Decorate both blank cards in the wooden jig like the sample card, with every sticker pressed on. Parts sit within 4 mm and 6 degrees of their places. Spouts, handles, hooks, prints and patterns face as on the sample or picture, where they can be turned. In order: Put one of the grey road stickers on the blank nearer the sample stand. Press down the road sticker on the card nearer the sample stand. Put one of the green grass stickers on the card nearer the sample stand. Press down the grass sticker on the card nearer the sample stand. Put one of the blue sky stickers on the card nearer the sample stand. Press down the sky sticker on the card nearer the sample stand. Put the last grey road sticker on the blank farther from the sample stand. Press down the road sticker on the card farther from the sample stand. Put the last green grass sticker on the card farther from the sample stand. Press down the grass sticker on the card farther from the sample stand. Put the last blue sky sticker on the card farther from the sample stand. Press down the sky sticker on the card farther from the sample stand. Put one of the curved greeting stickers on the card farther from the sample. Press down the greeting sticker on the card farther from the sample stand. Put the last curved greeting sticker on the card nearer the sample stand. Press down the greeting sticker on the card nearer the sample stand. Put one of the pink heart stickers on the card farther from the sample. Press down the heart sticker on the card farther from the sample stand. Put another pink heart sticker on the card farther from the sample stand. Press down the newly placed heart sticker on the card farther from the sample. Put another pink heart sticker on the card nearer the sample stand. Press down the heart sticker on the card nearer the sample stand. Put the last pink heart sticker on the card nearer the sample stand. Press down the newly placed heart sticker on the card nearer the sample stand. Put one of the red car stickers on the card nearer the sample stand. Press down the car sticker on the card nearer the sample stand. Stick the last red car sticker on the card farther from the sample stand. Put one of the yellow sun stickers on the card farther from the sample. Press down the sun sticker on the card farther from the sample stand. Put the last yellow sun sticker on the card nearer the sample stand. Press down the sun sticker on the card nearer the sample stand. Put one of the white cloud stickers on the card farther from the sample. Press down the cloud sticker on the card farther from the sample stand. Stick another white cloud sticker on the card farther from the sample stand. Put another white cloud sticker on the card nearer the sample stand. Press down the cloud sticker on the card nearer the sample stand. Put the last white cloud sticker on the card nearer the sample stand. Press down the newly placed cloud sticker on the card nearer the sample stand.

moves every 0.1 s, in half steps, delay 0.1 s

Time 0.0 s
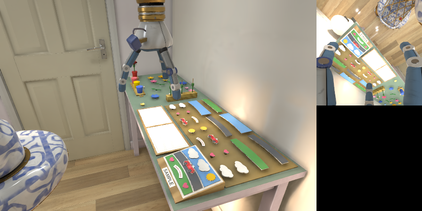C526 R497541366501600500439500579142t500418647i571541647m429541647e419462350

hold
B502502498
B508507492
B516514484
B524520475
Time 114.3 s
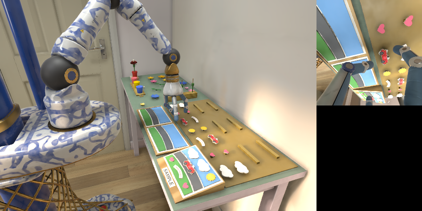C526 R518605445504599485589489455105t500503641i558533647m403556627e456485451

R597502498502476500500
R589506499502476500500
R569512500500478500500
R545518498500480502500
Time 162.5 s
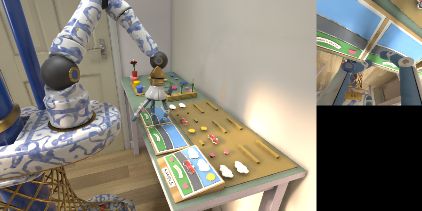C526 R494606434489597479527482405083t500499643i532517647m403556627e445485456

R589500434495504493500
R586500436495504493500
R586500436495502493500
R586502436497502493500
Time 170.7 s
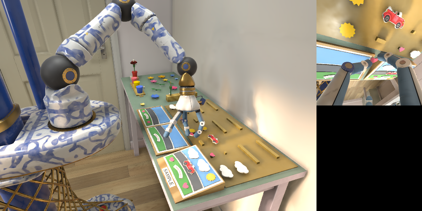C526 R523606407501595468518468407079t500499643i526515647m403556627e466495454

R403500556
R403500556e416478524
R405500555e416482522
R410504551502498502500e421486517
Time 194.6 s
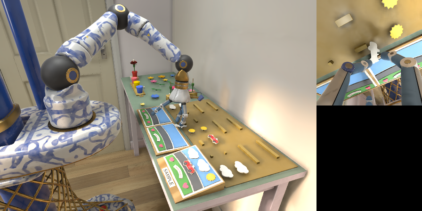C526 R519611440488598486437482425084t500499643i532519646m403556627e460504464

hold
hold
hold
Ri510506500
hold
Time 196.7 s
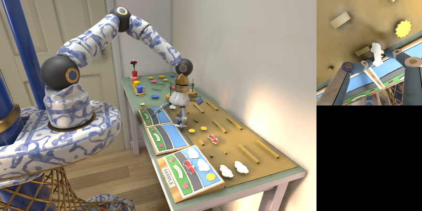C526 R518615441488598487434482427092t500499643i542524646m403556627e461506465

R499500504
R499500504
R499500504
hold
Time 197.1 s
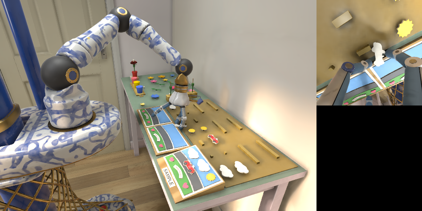C526 R518615442488598487434482427092t500499643i542524646m403556627e461507465

hold
hold
hold
R501498496500500502500
R501498494
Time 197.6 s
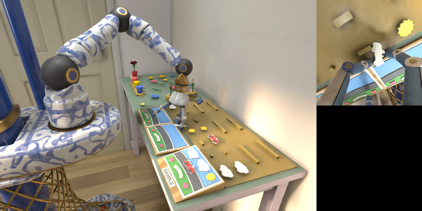C526 R518615442488598487434482427092t500499643i542524646m403556627e461507465

R501500492
R501500492
R501500492
R503500492
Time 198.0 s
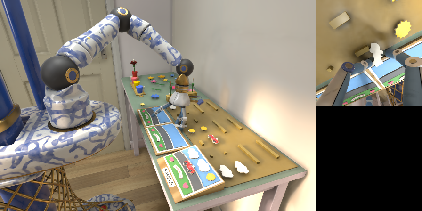C526 R518615441487598487435481427092t500499643i542524646m403556627e462507464

R503500492
R503500492
R501500492
R501498494
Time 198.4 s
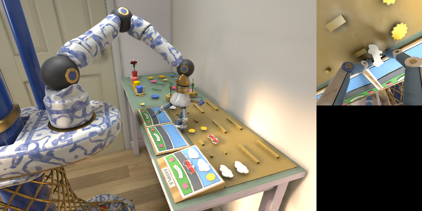C526 R519615439487598487435481427092t500499643i542524646m403556627e462507464

hold
hold
R500500500
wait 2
R502500498
R503502494
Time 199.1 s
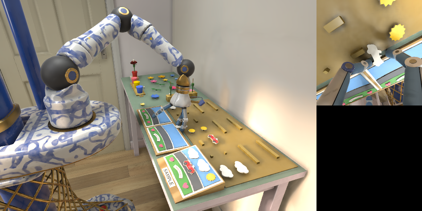C526 R519615438487598487435481427092t500499643i542524646m403556627e463507464

hold
R501500496
hold
hold
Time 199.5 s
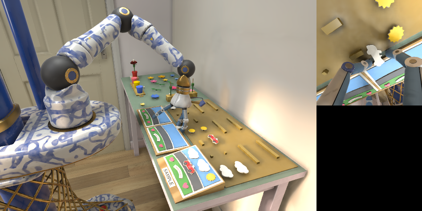C526 R519615438487598487435481427092t500499643i542524646m403556627e463507463

hold
Ri497498500
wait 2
Ri498499500
Ri498499500
hold
Ri498499500
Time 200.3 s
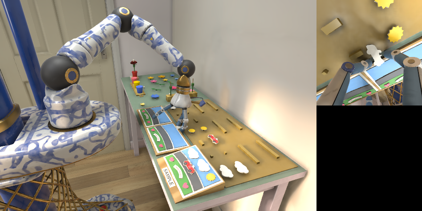C526 R519615437487598487435481427089t500499643i538522646m403556627e463507463

hold
Ri498499500
hold
Ri498499500
hold
Ri498499500
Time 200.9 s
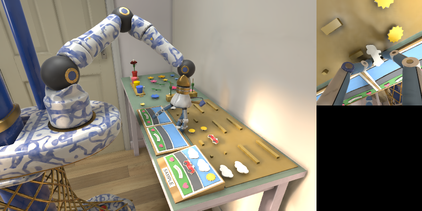C526 R519615437487598487435481427087t500499643i536521646m403556627e463507463

hold
Ri498499500
hold
Ri498499500
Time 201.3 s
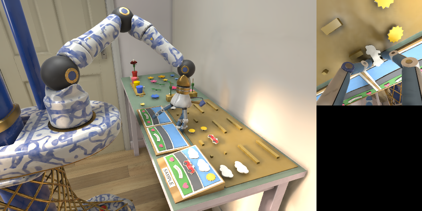C526 R519615437487598487435481427086t500499643i535520646m403556627e463507463

hold
hold
hold
hold
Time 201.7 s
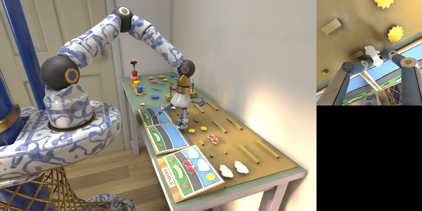C526 R519615437487598487435481427085t500499643i534519646m403556627e463507463

hold
Ri499499500
R500498498
R500496498
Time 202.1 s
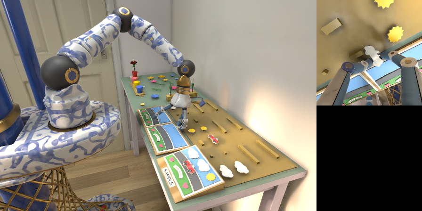C526 R519615437487598487435481427085t500499643i533519646m403556627e463507463

R500490500
R500480502498500498500
R501476508501500496500
R503482523501500494500
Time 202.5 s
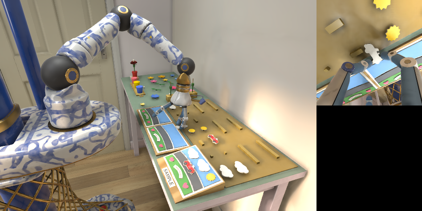C526 R519612438488598486434482427084t500499643i533519646m403556627e462505463

R505494537501502494500
R506502541501500492500
R506504531503500492500
R502502516
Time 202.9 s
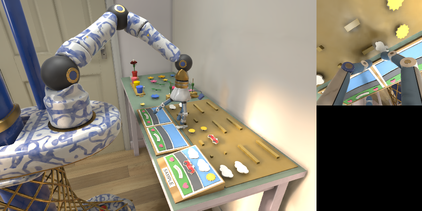C526 R520611445493599487433486427084t500499643i533519646m403556627e459504465

hold
hold
R496500483497498504500e504506503
R493500467497498508500
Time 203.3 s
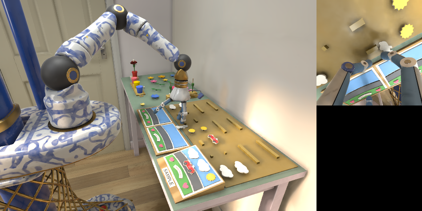C526 R520612446494599488433487427084t500499643i533519646m403556627e458504465

R492502460497498510500
R493504465497498508500
R495504477497498506500
hold
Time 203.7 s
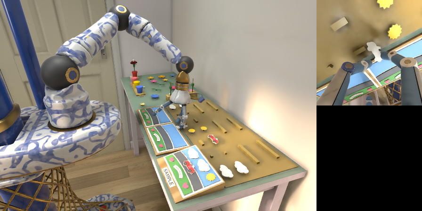C526 R519612438488598486435482426084t500499643i533519646m403556627e461505464

hold
hold
Ri506504500
hold
hold
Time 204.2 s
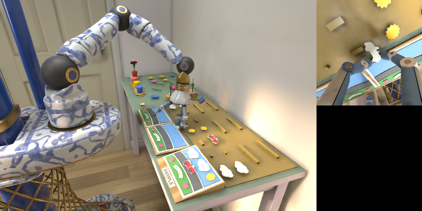C526 R519612438488598485436481426085t500499643i534519646m403556627e461505464

hold
hold
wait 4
R500508500
R500514500
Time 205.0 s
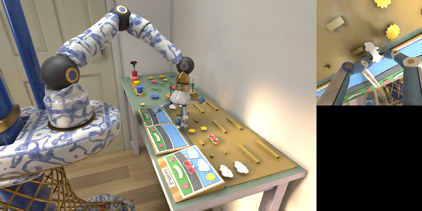C526 R519612438488598485436481426089t500499643i539522646m403556627e461505464

R500514500
R500510500
R500506498
hold
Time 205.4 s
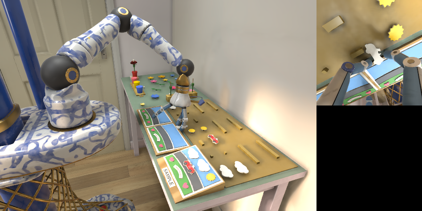C526 R519615438487598485436481426089t500499643i539522646m403556627e462507464

R498500500
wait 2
R500500500
R500500500500502500500
R502500500502504500500
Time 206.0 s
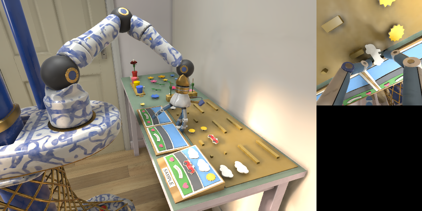C526 R519615438488598485436481426089t500499643i539522646m403556627e462507464

hold
hold
R500500500
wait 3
R500502500
hold
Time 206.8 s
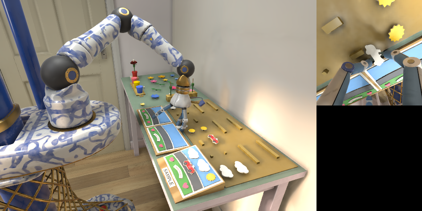C526 R519615438487598486434481427089t500499643i539522646m403556627e463507464

hold
hold
Ri498499500
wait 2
Ri498499500
Ri498499500
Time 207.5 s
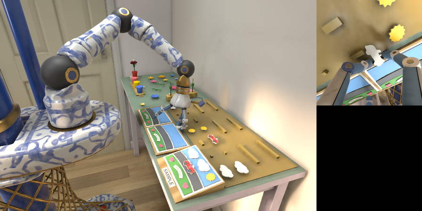C526 R519616438487598486434481427088t500499643i537522646m403556627e463507464

Ri498499500
Ri498499500
Ri498499500
Ri498499500
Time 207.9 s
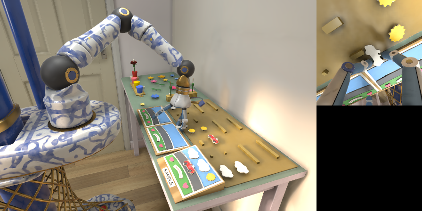C526 R519616438487598486434481427086t500499643i535521646m403556627e463507464

hold
hold
hold
Ri499499500
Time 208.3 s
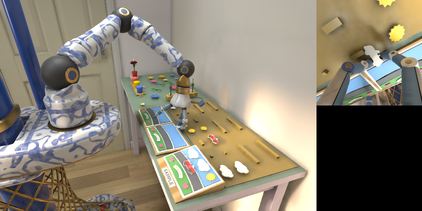C526 R519616438487598486434481427086t500499643i534520646m403556627e463507464

hold
hold
hold
hold
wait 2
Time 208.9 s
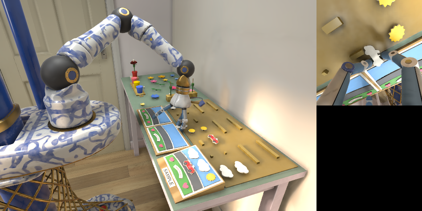C526 R519616438487598486434481427086t500499643i534520646m403556627e463507464

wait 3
R500498500
R500496500
R500492500
R500490498
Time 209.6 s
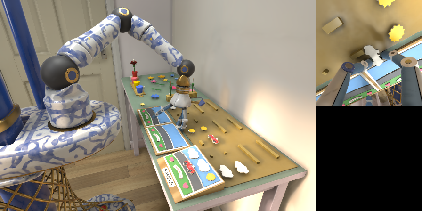C526 R519615438487598486434481427085t500499643i534520646m403556627e463507464

R500492498
R500496500i499499500
hold
hold
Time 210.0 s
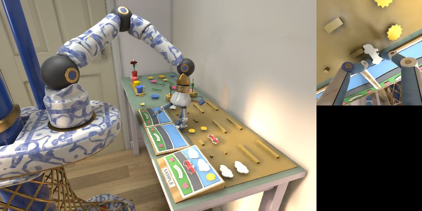C526 R519614438487598486434481427085t500499643i534519646m403556627e462506464

Ri499500500
hold
hold
R506488501492500497500
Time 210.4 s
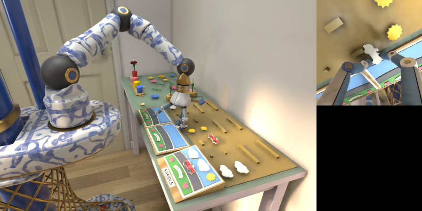C526 R519614438487598486434481427084t500499643i533519646m403556627e462506464

R518480501484500496500
R544486504477500493500
R562500503473500492500
R554514504473500492500
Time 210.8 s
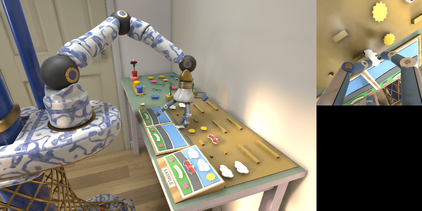C526 R525611438491596474433475430084t500499643i533519646m403556627e461510466

R530524502479500493500
R510518501488500496500
R500508498
R494500497
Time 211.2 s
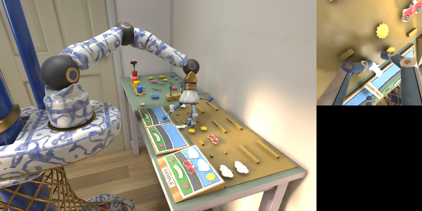C526 R531615438494592462432468434084t500500643i533519646m403556627e462521470

R492500497
R492500499
R492500497
R492500497
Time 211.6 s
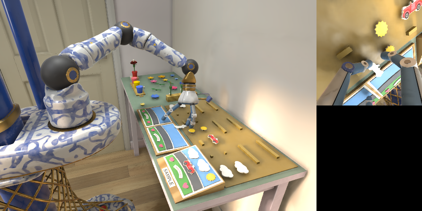C526 R530615438494593463432469433084t500500643i533519646m403556627e461520470

R492500497
R492500497
R492502499
R496502499
